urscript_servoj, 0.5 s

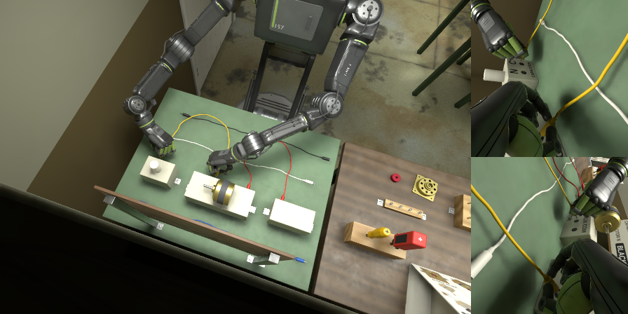R joints 45 34 -19 51 81 -74 -115, 621 -339 34, 52 1 -86, -2 100 0, 2, tips 18 34 106, 19 57 108, 7 44 65, -10 42 58, -22 42 52. L joints 61 0 -68 50 66 -41 -61, 621 -108 33, 51 -1 -86, 2 100 0, 1, tips 18 -34 107, 19 -57 108, 6 -44 65, -10 -42 57, -22 -42 52. Torso joints 448. Base. Camera 925 46 1057, -36 -10 -93, -32 95 2
servoj([0.7925, 0.5906, -0.3360, 0.8866, 1.4070, -1.2892, -2.0059]) # right
rq_move(251) # right
set_thumb([0.018, 0.034, 0.106]) # right
set_index([0.019, 0.057, 0.108]) # right
set_middle([0.007, 0.044, 0.065]) # right
set_ring([-0.010, 0.042, 0.058]) # right
set_little([-0.022, 0.042, 0.052]) # right
servoj([1.0635, -0.0067, -1.1899, 0.8810, 1.1548, -0.7195, -1.0653]) # left
rq_move(251) # left
set_thumb([0.018, -0.034, 0.107]) # left
set_index([0.019, -0.057, 0.108]) # left
set_middle([0.006, -0.044, 0.065]) # left
set_ring([-0.010, -0.042, 0.057]) # left
set_little([-0.022, -0.042, 0.052]) # left
set_torso([0.448])
set_base([0.000, 0.000, 0.0000])

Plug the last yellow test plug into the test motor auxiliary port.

servoj([0.8442, 0.5573, -0.3508, 0.7944, 1.3974, -1.2885, -2.0495]) # right
rq_move(255) # right
set_thumb([0.018, 0.036, 0.105]) # right
set_index([0.019, 0.052, 0.105]) # right
set_middle([0.007, 0.045, 0.064]) # right
set_ring([-0.010, 0.042, 0.057]) # right
servoj([1.1074, -0.0463, -1.2478, 0.7661, 1.2844, -0.6779, -1.1536]) # left
rq_move(255) # left
set_thumb([0.019, -0.038, 0.105]) # left
set_index([0.019, -0.053, 0.106]) # left
set_middle([0.006, -0.045, 0.064]) # left
set_ring([-0.010, -0.042, 0.056]) # left
set_base([0.000, 0.000, -0.0001])
